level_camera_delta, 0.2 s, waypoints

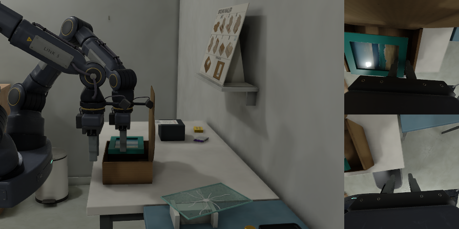R -208 343 990, 0 100 0, 8 0 -100, 35. L -152 383 1187, 0 100 0, 9 0 -100, 19. Base. Camera 496, 1 22 98, 100 -3 0

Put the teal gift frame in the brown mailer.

R500500500 L500525501501499500491 B500500500
